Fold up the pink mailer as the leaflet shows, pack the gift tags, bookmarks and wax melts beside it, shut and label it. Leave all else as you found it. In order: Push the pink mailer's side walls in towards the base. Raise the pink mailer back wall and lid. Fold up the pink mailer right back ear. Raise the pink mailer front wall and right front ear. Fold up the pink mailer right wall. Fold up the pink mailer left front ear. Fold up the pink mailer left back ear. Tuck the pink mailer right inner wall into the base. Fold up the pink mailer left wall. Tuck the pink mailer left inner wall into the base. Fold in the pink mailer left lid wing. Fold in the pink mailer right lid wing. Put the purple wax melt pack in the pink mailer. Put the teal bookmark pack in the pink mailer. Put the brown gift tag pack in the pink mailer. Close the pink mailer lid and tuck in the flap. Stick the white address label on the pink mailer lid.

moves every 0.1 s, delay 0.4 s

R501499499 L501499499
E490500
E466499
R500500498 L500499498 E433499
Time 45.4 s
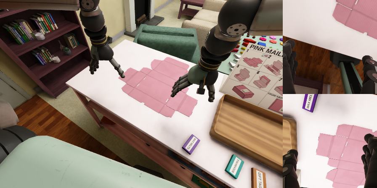C553 R552602325500600500405500531126t500425645i523574647m500574647r477574647e602508274 L460604359500600499595500469126t500576645i523426647m500426647r477426647e402515316 E518552

E402498
E382498
E380498
R501499499 E395498
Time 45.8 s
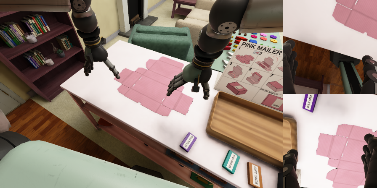C552 R544602329500600500403500523126t500425645i523574647m500574647r477574647e599508282 L450604355500600499597499477126t500576645i523426647m500426647r477426647e395516308 E513552

E425499
hold
hold
hold
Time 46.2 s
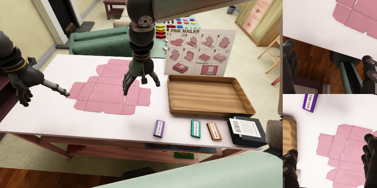C552 R500603338500600500402500481126t500425645i523574647m500574647r477574647e569508318 L403604324501600499598499519126t500576645i523426647m500426647r477426647e372516259 E489552

hold
hold
hold
hold
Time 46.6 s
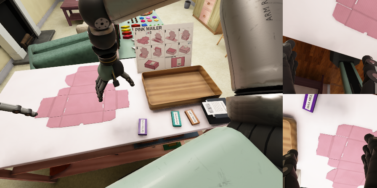C552 R472603334500600500410500457126t500425645i523574647m500574647r477574647e544508332 L382605296501600500590499543126t500576645i523426647m500426647r477426647e369516225 E474552

R501497499 L501497500
R501491499e499492500 L501490500e501491503
R501482500e499484500 L501481499e501483502
R502476499e499479500 L502475499e501479502
R502475499e500479500 L502475499e501479502
R501477499e499480500 L502477499e501479503
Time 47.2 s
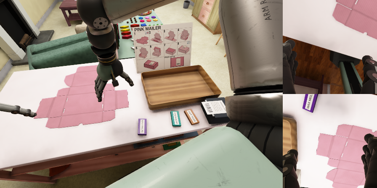C552 R472602334500600500410500457126t500425645i523574647m500574647r477574647e544508332 L382604296501600500590499543126t500576645i523426647m500426647r477426647e369516225 E474552

R501481500e498482501 L501481499e500481503
R501484500e498483502 L501483500e500482504
R502490499e498488502 L501490500e499487504
hold
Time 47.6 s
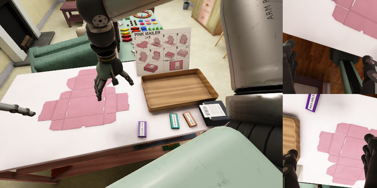C552 R472601334500600501410500457126t500425645i523574647m500574647r477574647e544507332 L382603296501600500590499543126t500576645i523426647m500426647r477426647e370515224 E474552

hold
hold
hold
hold
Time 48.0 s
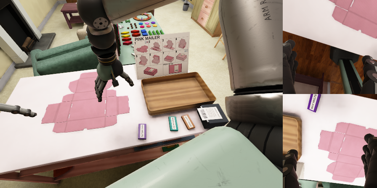C552 R472603334500600500410500457126t500425645i523574647m500574647r477574647e544508332 L382605296501600500590499543126t500576645i523426647m500426647r477426647e369516225 E474552

B499503499
B498510496
R500499499 B497519491
B495530487
B493539484
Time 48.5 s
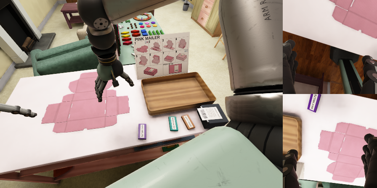C552 R472603334500600500410500457126t500425645i523574647m500574647r477574647e544508332 L382605296501600500590499543126t500576645i523426647m500426647r477426647e369516225 E474552

B492546481
B491553478
B490558475
B490560474
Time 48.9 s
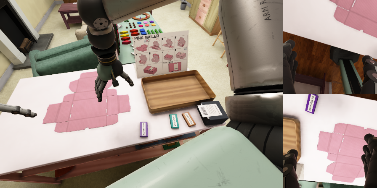C552 R472603334500600500410500457126t500425645i523574647m500574647r477574647e542508331 L382604295500600499590500543126t500576645i523426647m500426647r477426647e368516223 E474552

B490562473
B490563473
B490562473
B491559475
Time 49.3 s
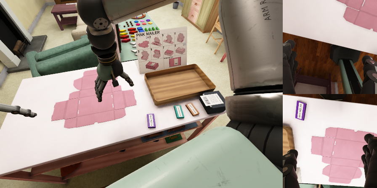C552 R472603334500600500410500457126t500425645i523574647m500574647r477574647e543508332 L382604296501600500590500543126t500576645i523426647m500426647r477426647e369516224 E474552

B491555476
B492549479
B492542482
B494534485
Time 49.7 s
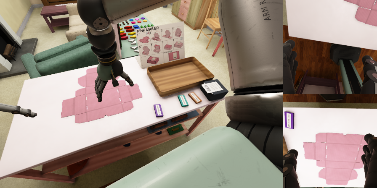C552 R472603334500600501410500457126t500425645i523574647m500574647r477574647e544508333 L382605296501600500590499543126t500576645i523426647m500426647r477426647e370516225 E474552

B495524489
B497515494
hold
hold
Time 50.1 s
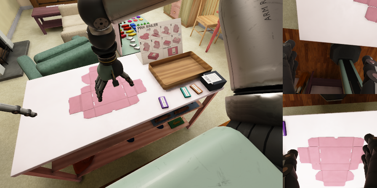C552 R472603334500600501410500457126t500425645i523574647m500574647r477574647e544508331 L382605296501600500590499543126t500576645i523426647m500426647r477426647e368516225 E474552

B500500500
E510500
E535500
E565500
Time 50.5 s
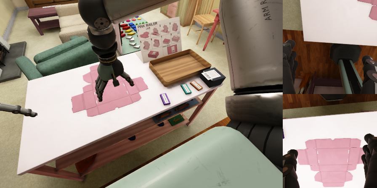C552 R473603335500600501410501457126t500425645i523574647m500574647r477574647e545508333 L383605296501600500590499543126t500576645i523426647m500426647r477426647e370516226 E474552

E586500
E587500
E565500
hold
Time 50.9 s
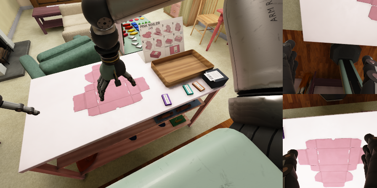C552 R477603335500600500408500461126t500425645i523574647m500574647r477574647e548508330 L385604301501600500592500539126t500576645i523426647m500426647r477426647e369516230 E477552

hold
hold
hold
hold
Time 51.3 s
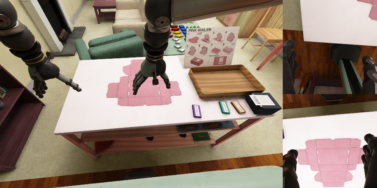C552 R511603337500600500400500491126t500425645i523574647m500574647r477574647e577508310 L413604333501600499600499509126t500576645i523426647m500426647r477426647e376516271 E495552

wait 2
Lt500502499i500498499m500498499r500498499
Lt500510494i500490495m500490495r500490495
Lt500519488i500480489m500480489r500480489
Lt500524482i500475484m500475484r500475484
Lt500521483i500480486m500480486r500480486
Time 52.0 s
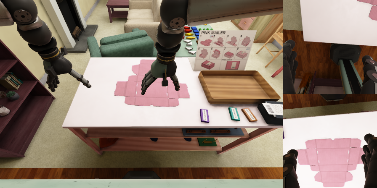C552 R520603336500600500400500500126t500425645i523574647m500574647r477574647e584508303 L422604340501600499600499500126t500576645i523426647m500426647r477426647e380516282 E500552

Lt500513488
hold
hold
R501500500 L502499500500499500500t500501500
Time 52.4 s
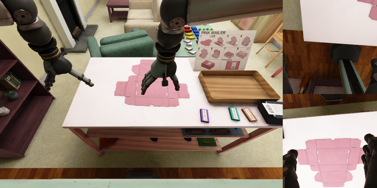C552 R520603336500600500400500500126t500425645i523574647m500574647r477574647e584508303 L422604340501600499600499500126t500593634i523406635m500406635r477406635e380516282 E500552

R504504505501500501500t500503500i500496500m500496500r500496500 L506502505500493499500t500496504i500504502m500504502r500504502
R507508512502500501500t500505500i500495500m500495500r500495500 L511505512501486497500t500492507i500508505m500508505r500508505
R511514520503500502500 L518509520501477496500t500489510i500511507m500511507r500511507
R514518525505500503500t500502500i500501500m500501500r500501500 L523511525501471495500t500488510i500511507m500511507r500511507
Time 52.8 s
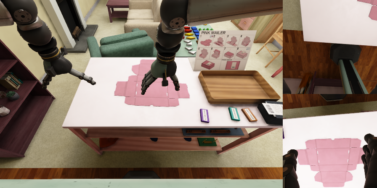C552 R520603336500600500400500500126t500425645i523574647m500574647r477574647e584508303 L422604340501600499600499500126t500602625i523398629m500398629r477398629e380516282 E500552

R516519528505500503500t500508502i500496501m500496501r500496501 L525512527501468494500t500488509i500512508m500512508r500512508
R516518528505500503500t500500499i500499500m500499500r500499500 L525512527502467494500t500487509i500510507m500510507r500510507
R514519527505500503500t500503501e508514504 L524512527502467494500t500487508i500510507m500510507r500510507
R514519527505500503500t500514503i500493502m500493502r500493502e507514504 L524512527502467494500t500487507i500511507m500511507r500511507
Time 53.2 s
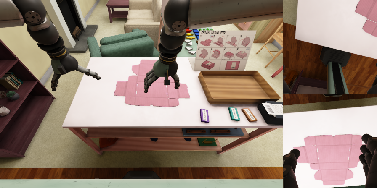C552 R523607343498600504400498500122t500429645i523569647m500569647r477569647e586511305 L428608347505600501596495527126t500595632i523407634m500407634r477407634e382518286 E500552

R514519527505500503500t500501500i500500499m500500499r500500499e507515504 L524512528502468494500t500487505i500512505m500512505r500512505
R515520528506500503500t500510502i500495501m500495501r500495501e507517505 L525512528502467494500t500490503i500513503m500513503r500513503
R515519528506500503500t500493497i500503498m500503498r500503498e506517505 L524512527502467494500i500506501m500506501r500506501
R514519527505500504500i500503499m500503499r500503499e505517505 L525512527501467494500t500498500i500503500m500503500r500503500
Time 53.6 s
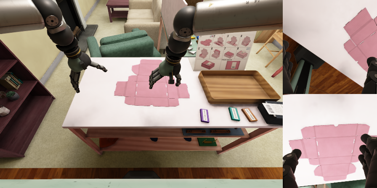C552 R529616356494599511400494500118t500432646i523567647m500567647r477567647e590517306 L438613360512599506572487569126t500582641i523418643m500418643r477418643e387524294 E500552

R514519527505500504500 L524515527500467492500t500498500i500501500m500501500r500501500
R514519528505500503500 L524518527499468491500t500502501i500504501m500504501r500504501
R514519528505500503500 L523521527497468489500t500491504i500509502m500509502r500509502
R514519528506500503500t500499500 L524523528497467487500t500499500i500501500m500501500r500501500
